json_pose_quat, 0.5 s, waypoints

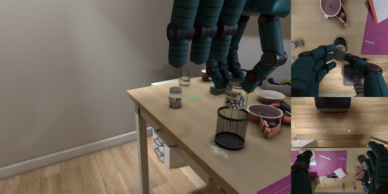R 646 97 309, 0 0 -100, 0 100 0, 202, tips 0 -119 232, 37 116 235, 0 116 235, -37 116 235. L 866 328 198, -1 3 -100, 0 -100 -3, 40, tips 0 34 232, 37 -25 233, 0 -34 236, -37 -25 233. Camera 460 -14 351, 37 85 -38, 91 -41 -4
{"right": {"position": [0.646, 0.097, 0.309], "rotation": [0.001, 0.000, -1.000, 0.001], "gripper": 0.202, "thumb": [0.000, -0.119, 0.232], "index": [0.037, 0.116, 0.235], "middle": [0.000, 0.116, 0.235], "ring": [-0.037, 0.116, 0.235]}, "left": {"position": [0.866, 0.328, 0.198], "rotation": [0.017, -1.000, 0.001, 0.003], "gripper": 0.040, "thumb": [0.000, 0.034, 0.232], "index": [0.037, -0.025, 0.233], "middle": [0.000, -0.034, 0.236], "ring": [-0.037, -0.025, 0.233]}}

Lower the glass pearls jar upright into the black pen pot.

{"right": {"rotation": [0.000, 0.000, -1.000, 0.000]}, "left": {"position": [0.866, 0.327, 0.171], "gripper": 0.026, "thumb": [0.000, 0.027, 0.230], "index": [0.037, -0.024, 0.233], "middle": [0.000, -0.023, 0.233]}}
